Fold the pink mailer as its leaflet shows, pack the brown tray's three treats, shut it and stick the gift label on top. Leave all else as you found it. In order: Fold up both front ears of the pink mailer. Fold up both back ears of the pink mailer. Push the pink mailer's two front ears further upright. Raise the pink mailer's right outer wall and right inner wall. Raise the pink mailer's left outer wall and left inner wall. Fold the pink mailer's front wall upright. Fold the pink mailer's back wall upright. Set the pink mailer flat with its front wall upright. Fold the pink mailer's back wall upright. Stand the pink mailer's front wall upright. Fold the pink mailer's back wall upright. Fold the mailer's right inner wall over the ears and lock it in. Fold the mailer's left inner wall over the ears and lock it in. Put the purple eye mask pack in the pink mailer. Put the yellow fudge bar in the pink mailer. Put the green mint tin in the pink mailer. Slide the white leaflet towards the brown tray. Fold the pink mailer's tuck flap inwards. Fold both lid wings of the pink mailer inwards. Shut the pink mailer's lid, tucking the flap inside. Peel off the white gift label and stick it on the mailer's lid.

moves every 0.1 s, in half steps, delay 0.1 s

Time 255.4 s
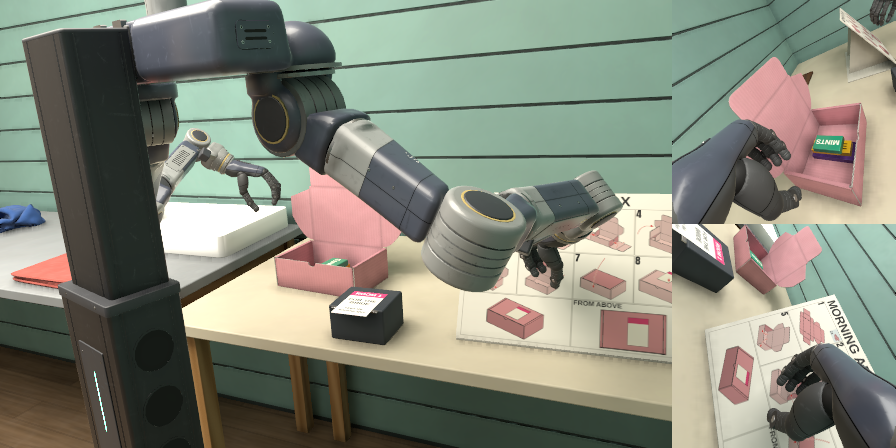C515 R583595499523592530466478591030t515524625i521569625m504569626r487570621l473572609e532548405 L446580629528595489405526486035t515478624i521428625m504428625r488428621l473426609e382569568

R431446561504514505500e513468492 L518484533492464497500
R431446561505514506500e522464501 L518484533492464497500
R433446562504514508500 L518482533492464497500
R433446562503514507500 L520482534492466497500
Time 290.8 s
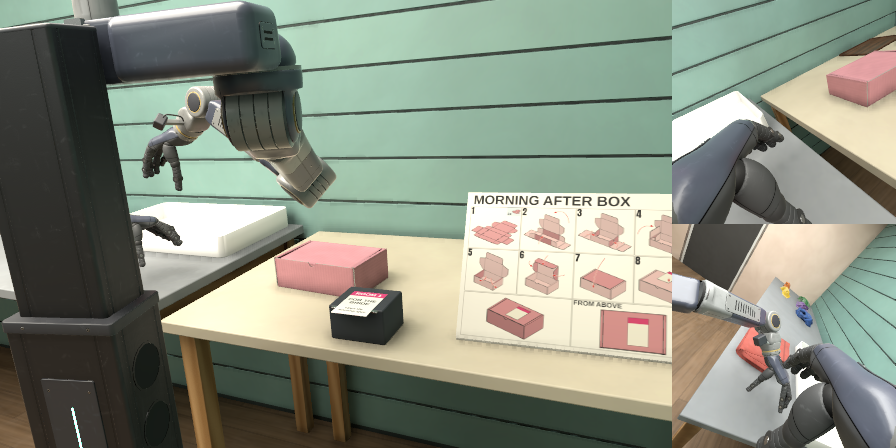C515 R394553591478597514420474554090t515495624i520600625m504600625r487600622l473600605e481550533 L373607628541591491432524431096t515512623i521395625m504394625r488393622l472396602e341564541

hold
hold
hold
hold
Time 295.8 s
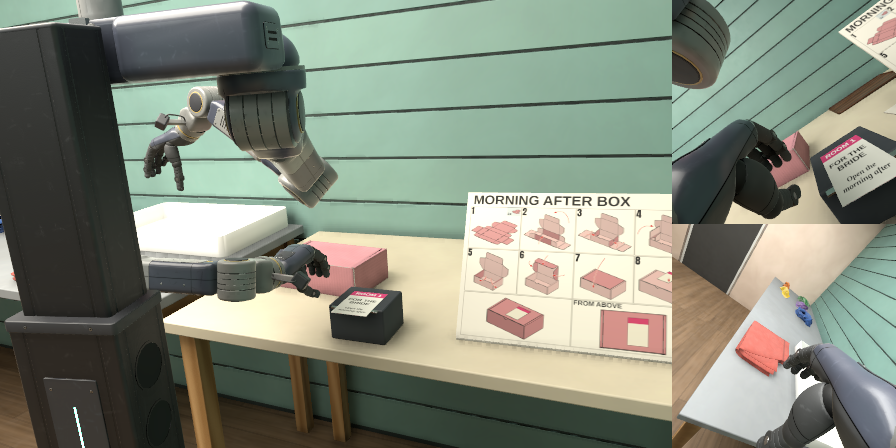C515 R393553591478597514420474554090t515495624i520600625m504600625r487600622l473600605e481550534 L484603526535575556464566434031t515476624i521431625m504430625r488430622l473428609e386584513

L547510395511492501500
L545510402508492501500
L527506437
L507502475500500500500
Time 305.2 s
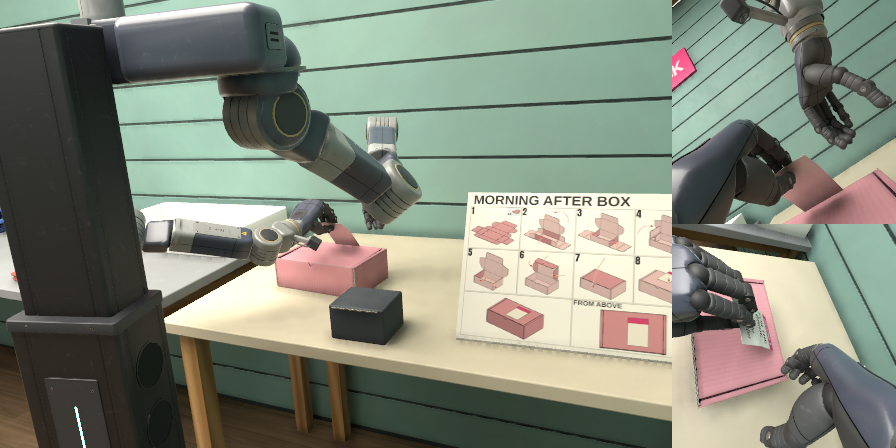C515 R516592597505597474481526595070t515504625i521589625m504589625r487590622l473590609e518555510 L488593606548552571471586457000t515459623i521447624m504447624r488449621l472448609e382571540

R463516516 L488526484497500503500
R435534532e473500526 L487528482495500504500
R421544540e465498533 L486530483494500502500
R424542540 L487528488494500502500
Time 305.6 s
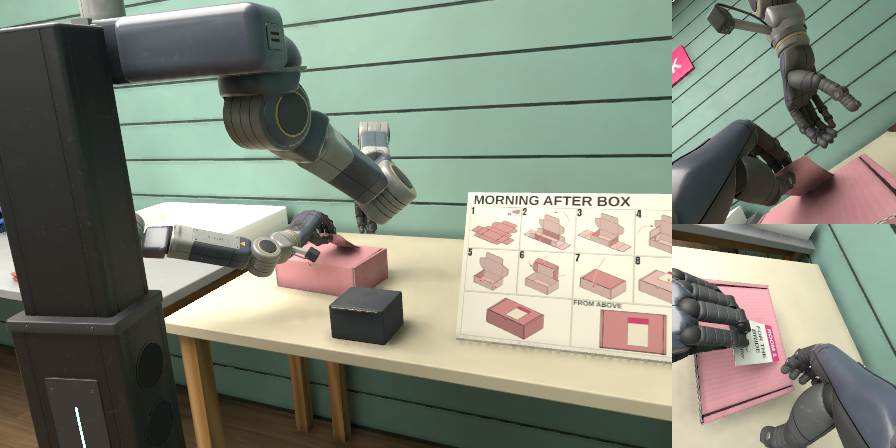C515 R509596600505597474481526595070t515504625i521589625m504589625r487590622l473590609e515555513 L487600603547554570469584456000t515459623i521447624m504447624r488449621l472448609e381573538

R443538526 L492516491
R468532512 L496504495
R486528502
R495522497
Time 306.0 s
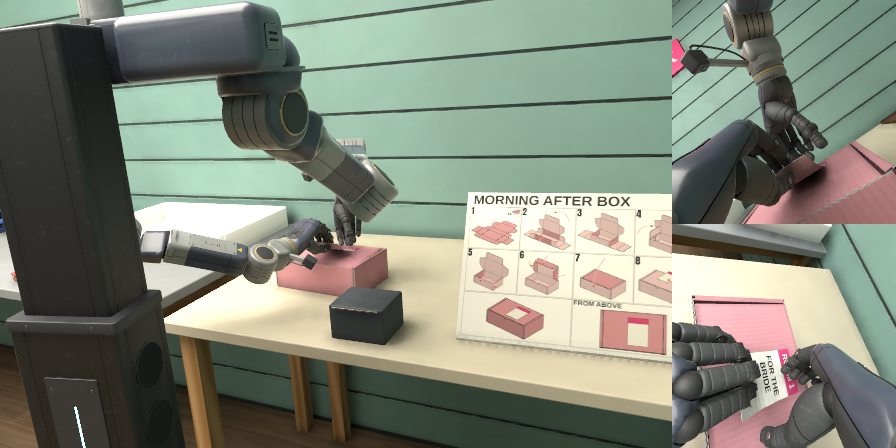C515 R496606607505596474481526595070t515504625i521589625m504589625r487590622l473590609e508556519 L485604601546556569468583453000t515459623i521447624m504447624r488449621l472448609e380574537

R497512497
hold
Rm499501501
hold
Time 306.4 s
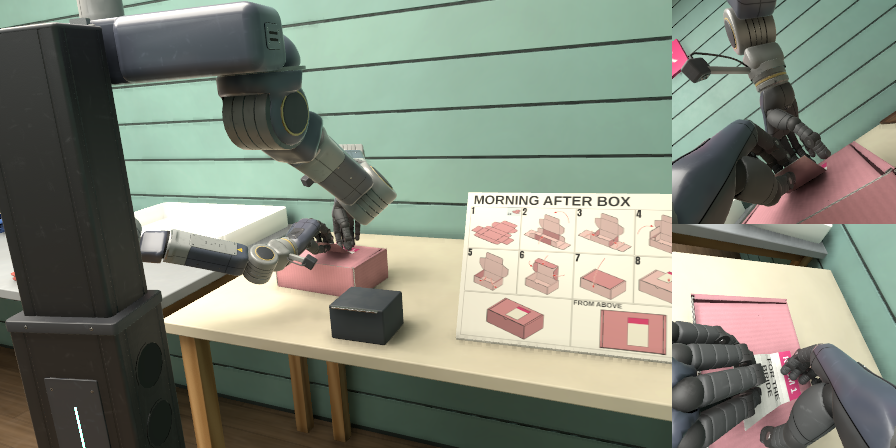C515 R496607607505597476481525595069t515504625i521588625m504588625r487590622l473590609e508556518 L485604601546556569468583454000t515460623i521447624m504447624r488449621l472448609e380574537

Ri500503500m499502501
hold
Rm500503501
Ri501504501
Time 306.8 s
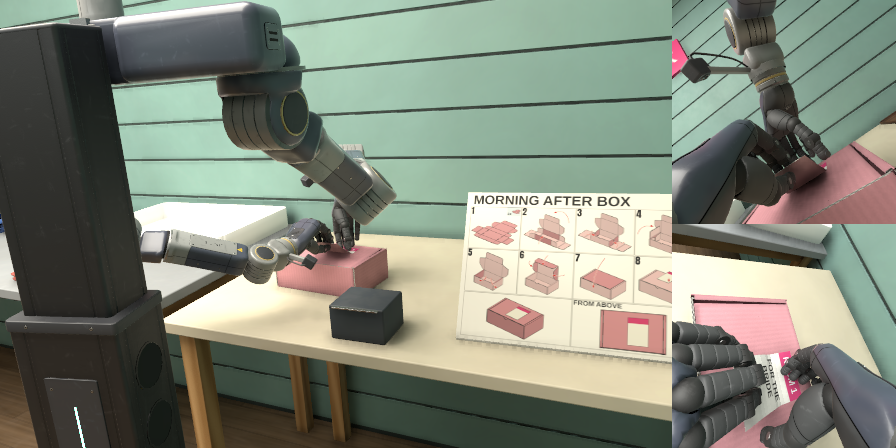C515 R496607607505597476481525595068t515504625i521587625m504588625r487590622l473590609e508557518 L485604601546556569468583454000t515460623i521447624m504447624r488449621l472448609e380574537

Ri501505500m500504501 L498498501
hold
L498500501
Ri500505500
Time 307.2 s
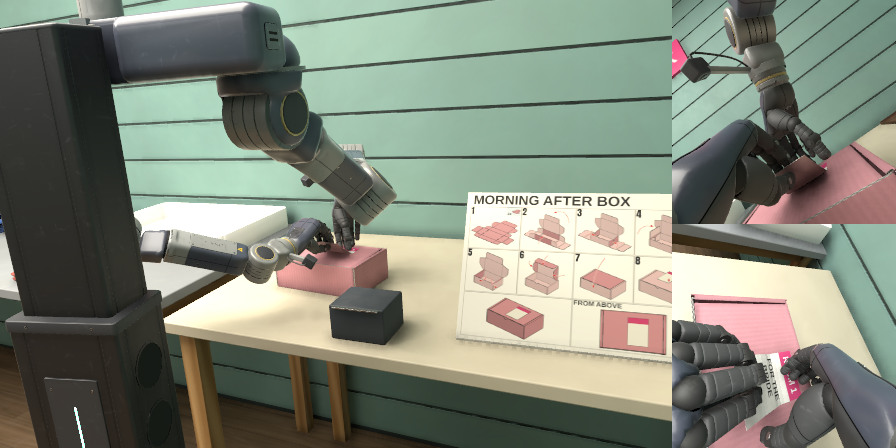C515 R496607607505597476481524595069t515504625i521588625m504588625r487590622l473590609e508557518 L485604601546556569468583454000t515459623i521447625m504447624r488449621l472448609e380574537

Rm499504501
Ri500505500
Lt500499500i500502500m500501500
Rm500504500 Lt499500500i500501500m500501500
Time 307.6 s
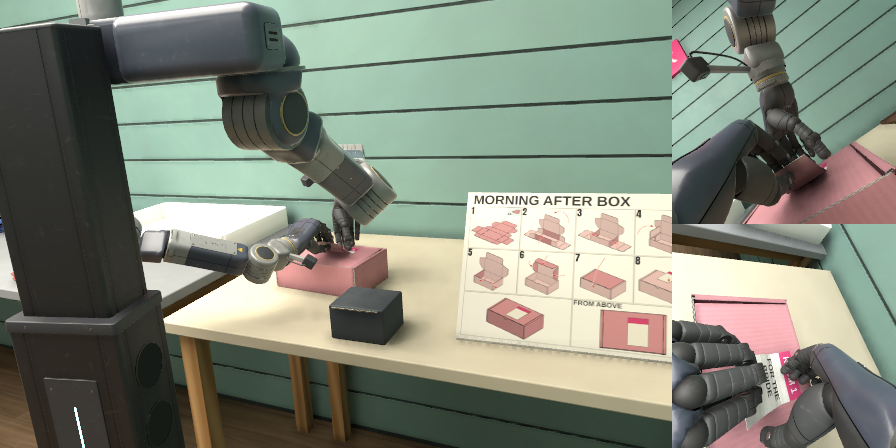C515 R496607607505597476481524595069t515504625i521589626m504589626r487590622l473590609e508557518 L485604601546556569468583454000t515460623i521447625m504447624r488449621l472448609e380574537

Lt500502500i500498500m500498500r500498500l500498500
Rm500505500 Lt500503500i500497500m500497500r500497500l500497500
Ri500505499 Lt500504500i500495500m500495500r500495500l500495500
Lt500506500i500494500m500494500r500492500l500491500
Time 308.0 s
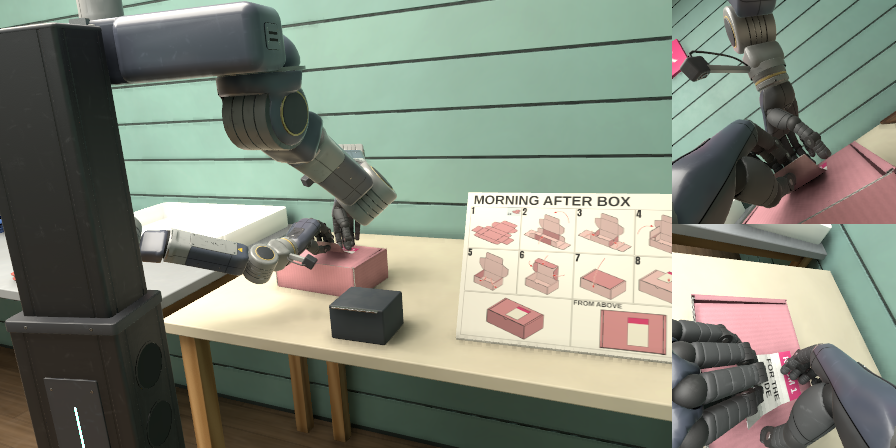C515 R496607607505597476481524595070t515504625i521589626m504589625r487590622l473590609e508557518 L485604601546556569468583454002t516462623i521445625m504445624r488447621l472446609e380574537

Lt499507500i500494500m500495500r500492501
Ri500505499 Lt499507501m500496501r500494501l500493500
Lt499506501
Lt499505501i500499501r499498500
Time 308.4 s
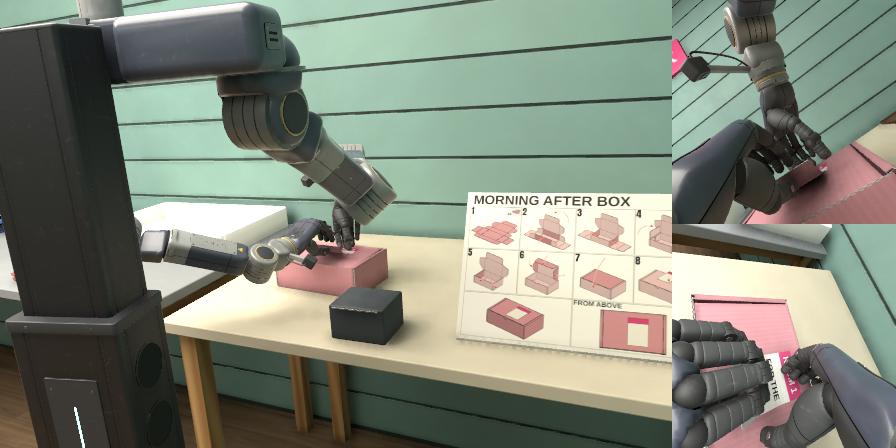C515 R496607607505597476481524595070t515504625i521590625m504589625r487590622l473590609e508557518 L485604601546556569468583454017t515470624i521439625m504438625r488438622l472436609e380574537

hold
Ri500504500
Lt499500500
Rm500505501 Lt499499500
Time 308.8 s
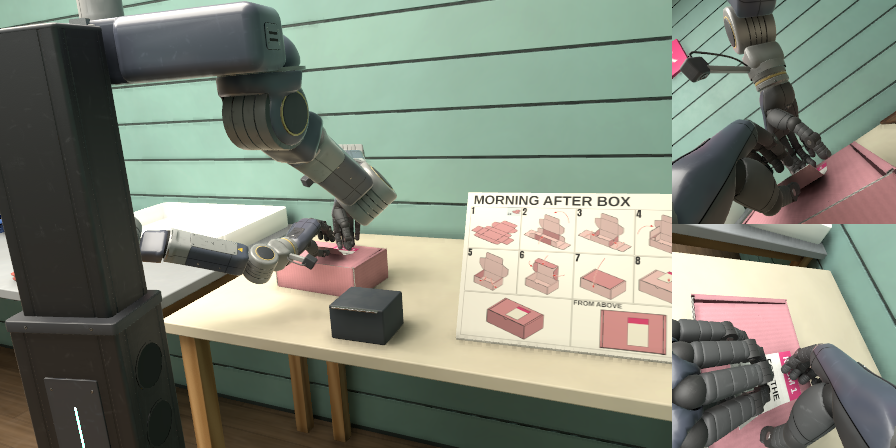C515 R496607607505597476481524595070t515504625i521590625m504589625r487590622l473590609e508557518 L485604601546556569468583454020t515473625i521438626m504438625r487437622l472435609e380574537

Ri500504500 Lt499498500
L496500495t499498500
L489500488t499498500
Ri500503500 L486500483t499498500
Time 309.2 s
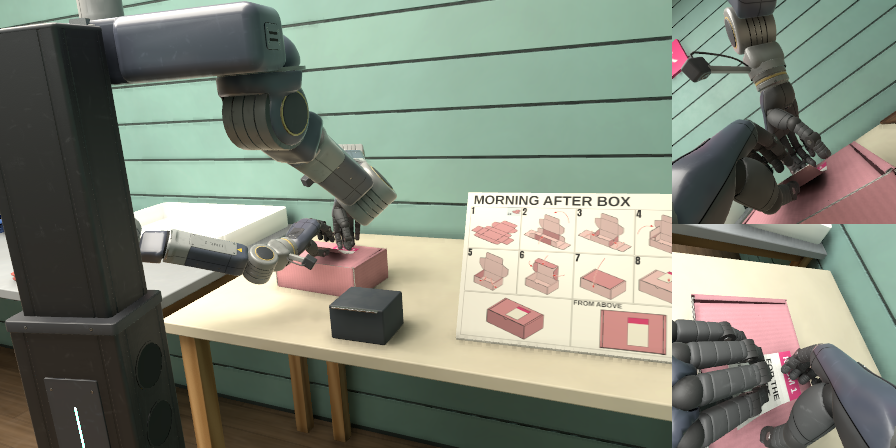C515 R496607607505597476481524595070t515504625i521590625m504589625r487590622l473590609e508557518 L485604600546556569468583453018t515471625i521438626m504438625r487437622l472435609e380574537

L486498478
L486498478t500498500
L487498479
Ri500502500 L476496478498498501500t501507500i500492500m500492500r500492500l501492500
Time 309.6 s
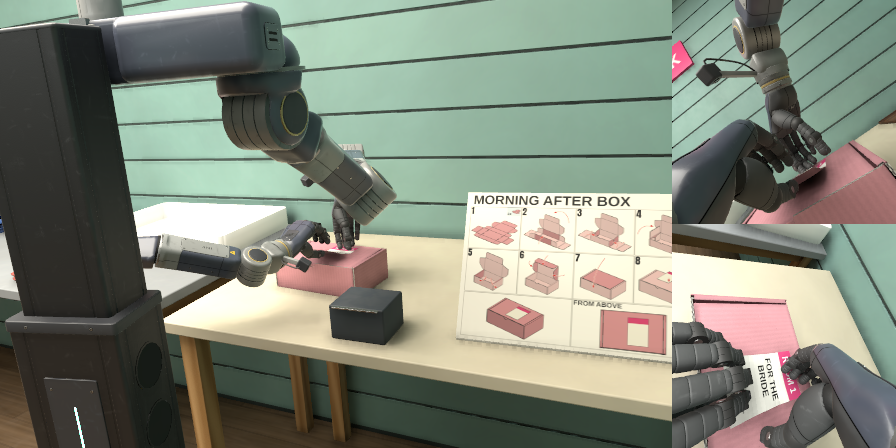C515 R496607607505597476481524595071t515504625i521591625m504590625r487590622l473590609e508557518 L482604596546556569468583453016t514469625i521438626m504438625r487437622l472435609e376576534

L459488475498496501500t501516500i500483500m500487500r501487500l499485500
Ri500501500m499504501 L438482477494492502500t500521500i500481500m500481500r500480500l500483500
L419476486490486504500i500485500m500485500r500485500l501488500e439528436
L406472492488482505500m500490500e444526421
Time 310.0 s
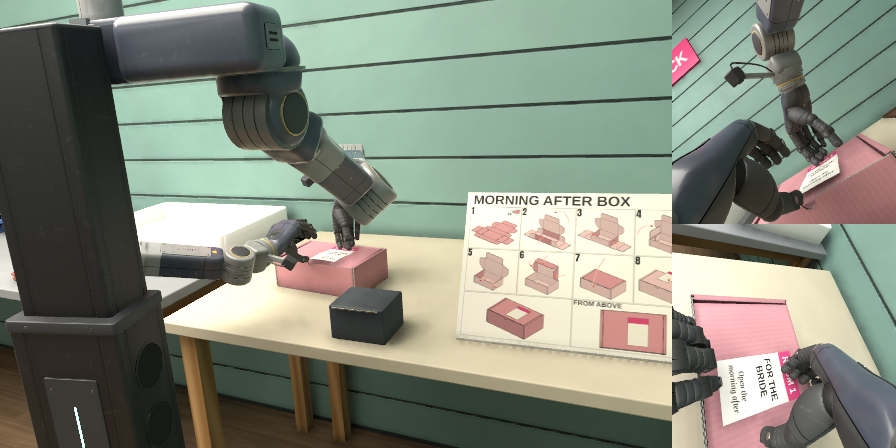C515 R496607607505597476481524595071t515504625i521590625m504590625r487590622l473590609e508557518 L471601591542559569469581449049t515486625i521421626m504422625r487421622l472419610e367581526

L404472493487482506500l501496500e460528397
Ri500501500m500504501 L417476493488484505500l500497500e490526382
Ri500501500m500504501 L438480493493488504500e502516405
L454482493494490502500e490502458
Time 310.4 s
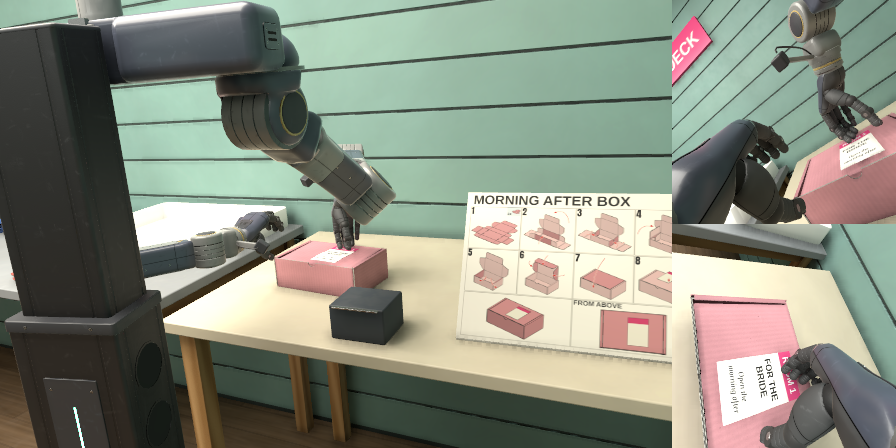C515 R496607607505597476481524595071t515504625i521590625m504590625r487590622l473590609e508556518 L452596590531567568474575439060t515491625i521416626m504416625r487415622l473414609e359587504

Ri501500500 L458484491494492502500e464494507
L454488487493490504500e445486534
Ri500499500 L443484468491488505500e435480538
L433476447488484505500
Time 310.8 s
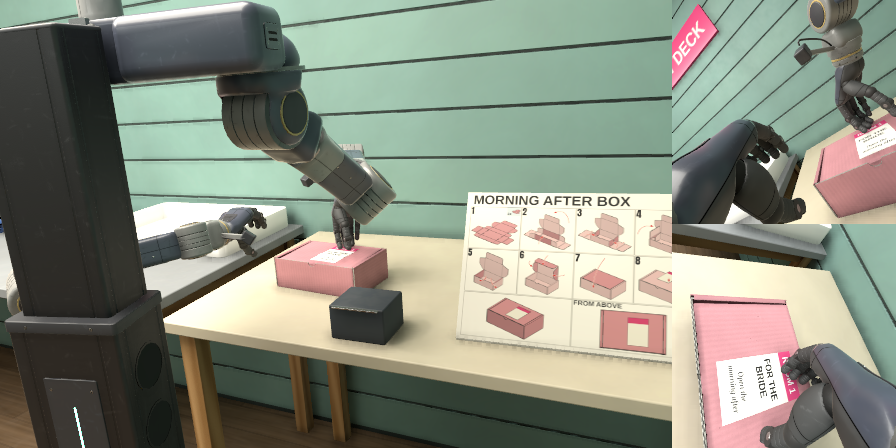C515 R496607608505597476481524595070t515504625i521590625m504589625r487590622l473590609e508556518 L441592585524571566477570433060t515491625i521416626m504416625r487415622l473413609e349584505

L437476428487484506500
L453480422490486506500
L474488449493490504500
L491494481
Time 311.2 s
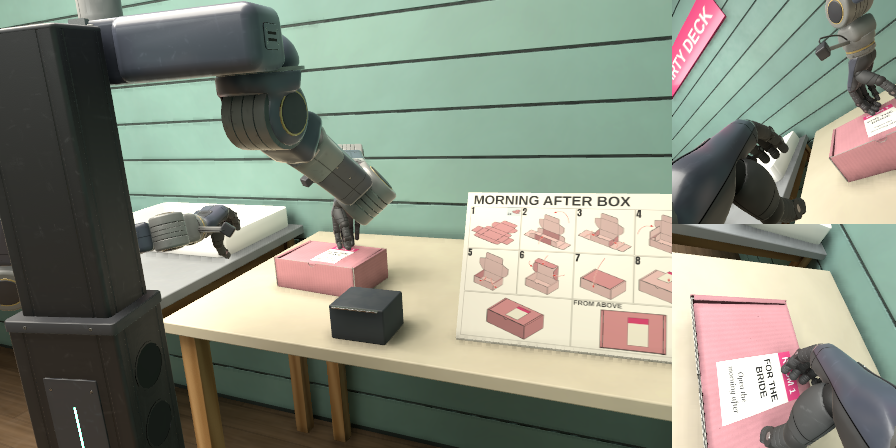C515 R496607607505597476481524595070t515504625i521590625m504589625r487590622l473590609e508556518 L430588572516576563481565426060t515491625i521416626m504416625r487415622l473413609e340581508

Rm501504501
hold
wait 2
L502500499
hold
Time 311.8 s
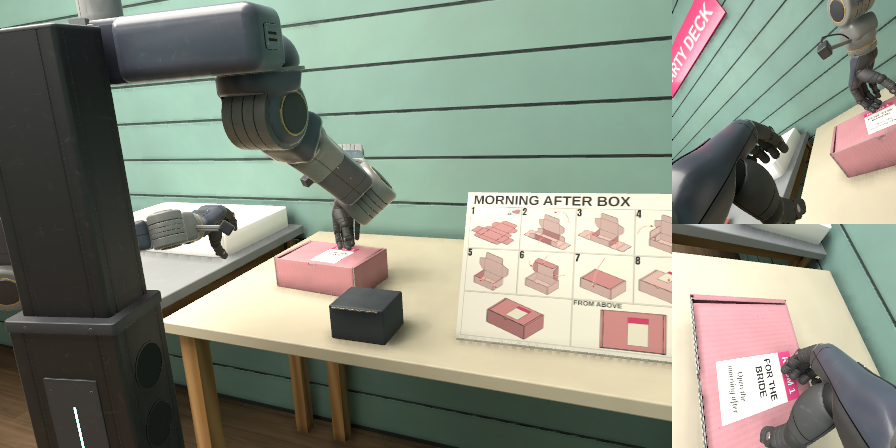C515 R496607607505597476481524595070t515504625i521589625m504589625r487590622l473590609e508556518 L430588571515577562482564425060t515491625i521416626m504416625r487415622l473413609e340581508

L502500499
hold
Ri500499500
hold
R493510485
R484508472m500505500
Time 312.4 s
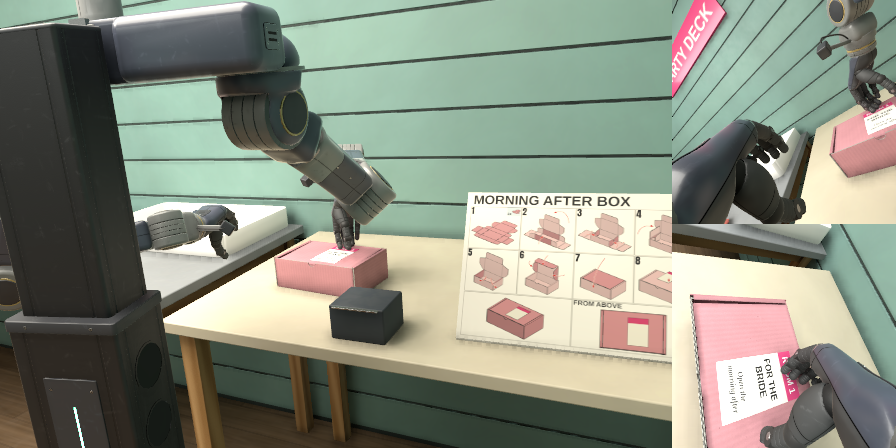C515 R496607607505597476481524595070t515504625i521589625m504590625r487590622l473590609e508557518 L430588571515577562482564425060t515491625i521416626m504416625r487415622l473413609e340581508

R476508463
R476510460i500501500m501502501
R473508460m501500501
R473508460m501499501
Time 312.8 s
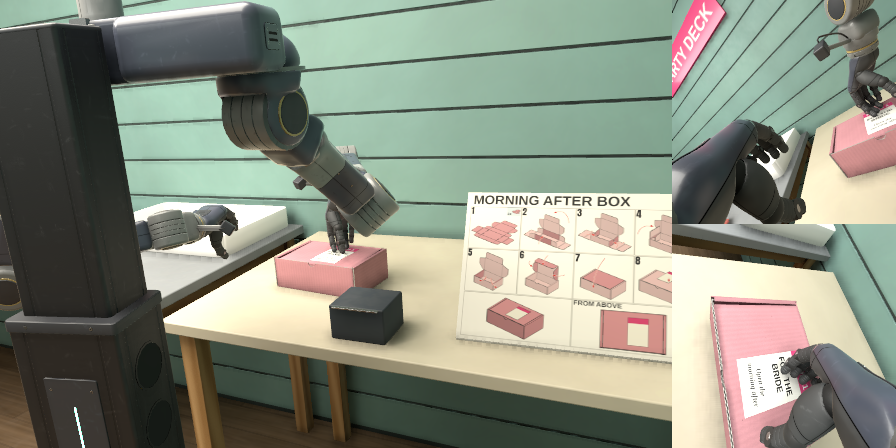C515 R491607600505597477482524595072t515504625i521589625m503594625r487590622l473590609e508562512 L430588571515577562482564425060t515491625i521416626m504416625r487415622l473413609e340581508

R473508460m501498501 L500500500
R476508460m501497501
R474506461m501497501e501514480
R474506461m501497501e501512480
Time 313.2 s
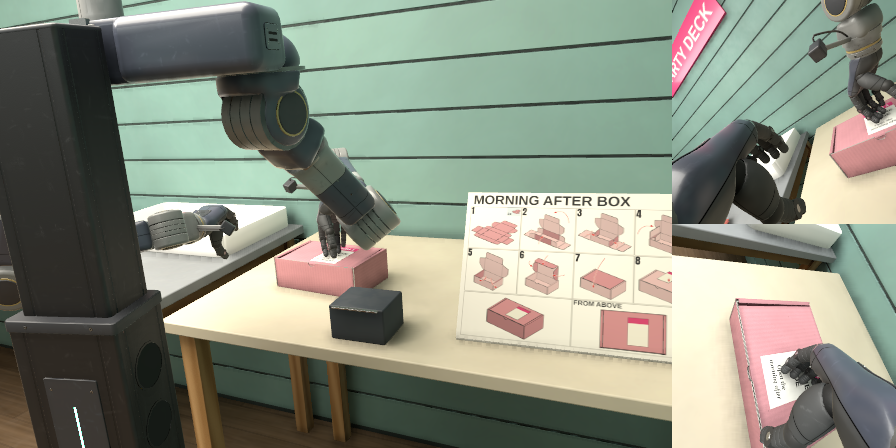C515 R485607593505597476481524595071t515504625i521590625m504591625r487590622l473590609e508566507 L430588571515577562482564425060t515491625i521416626m504416625r487415622l473413609e340581508

R484484463
R501444470
R525420473
R547424462m499500499
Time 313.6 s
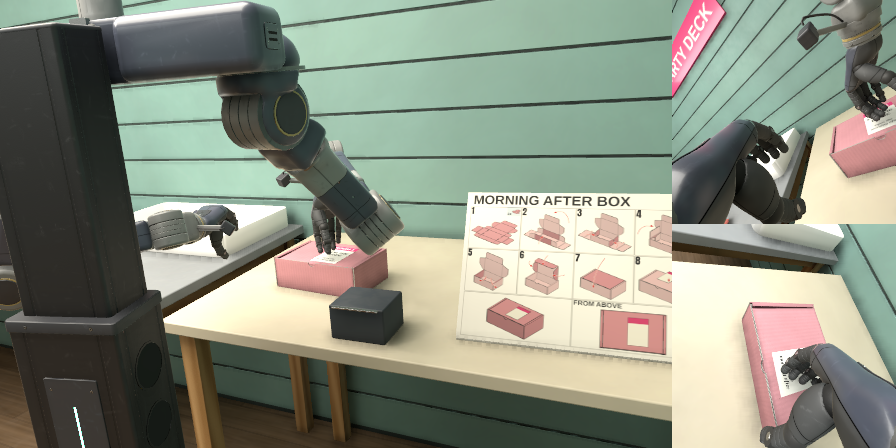C515 R486598587505597475481525595070t515504625i521590625m505589626r487590622l473590609e511566505 L430588571515577562482564425060t515491625i521416626m504416625r487415622l473413609e340581508

R561434452
R566436451
R551452461e530488482
R523478480e518490493
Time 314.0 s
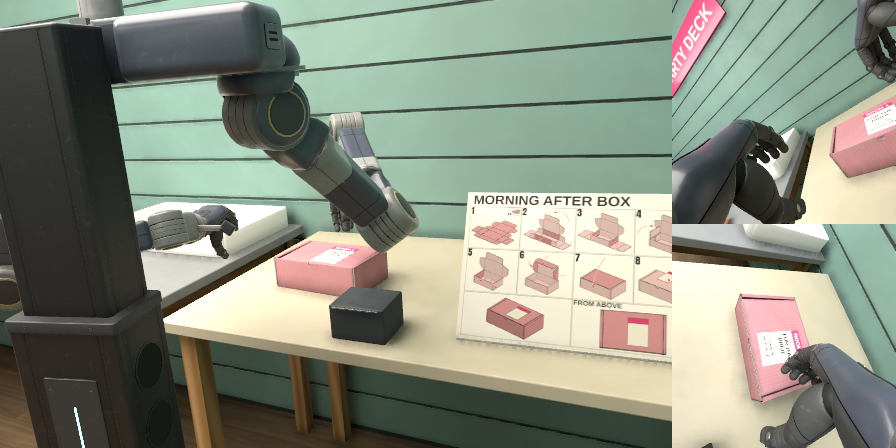C515 R498586578505597475481525595070t515504625i521590625m504589625r487590622l473590609e515565501 L430588571515577562482564425060t515491625i521416626m504416625r487415622l473413609e340581508

hold
hold
hold
hold
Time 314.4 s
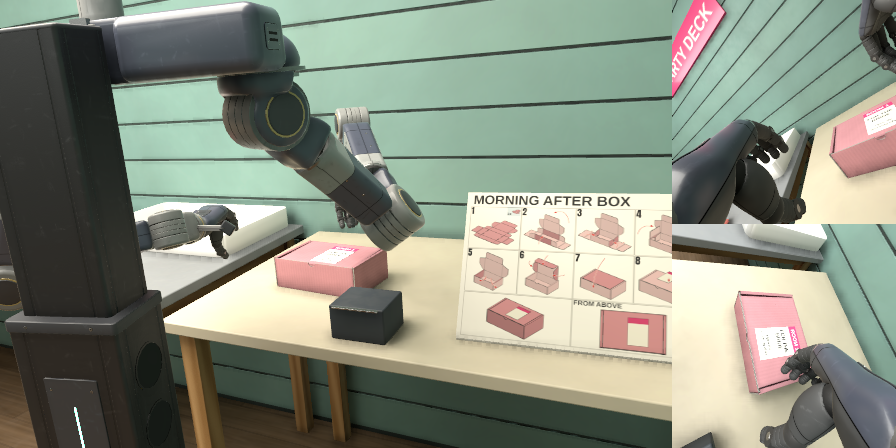C515 R499585577505597474481526595070t515504625i521590625m504589625r487590622l473590609e518564499 L430588571515577562482564425060t515491625i521416626m504416625r487415622l473413609e340581508

hold
R500500497
hold
hold
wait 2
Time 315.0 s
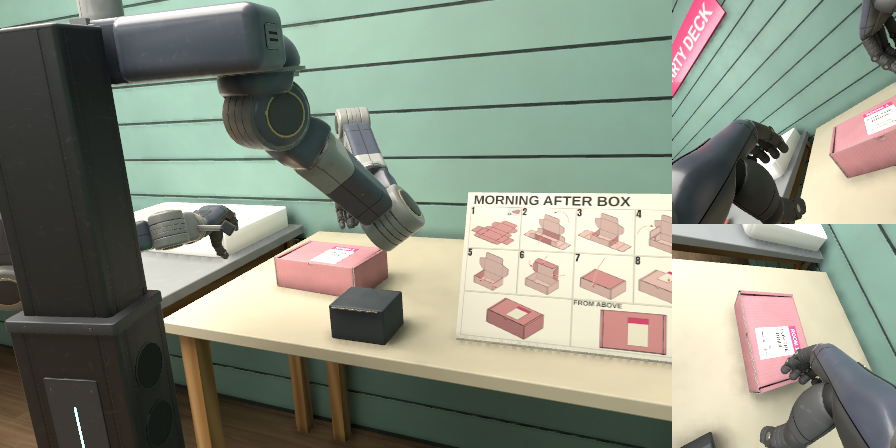C515 R499585577505597474481526595070t515504625i521590625m504589625r487590622l473590609e518564499 L430588571515577562482564425060t515491625i521416626m504416625r487415622l473413609e340581508

hold
hold
hold
hold
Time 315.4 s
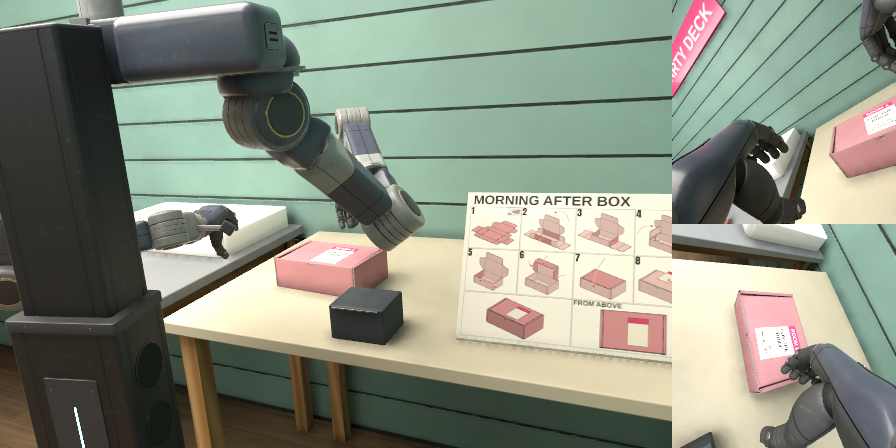C515 R499585577505597474481526595070t515504625i521590625m504589625r487590622l473590609e518564499 L430588571515577562482564425060t515491625i521416626m504416625r487415622l473413609e340581508

done
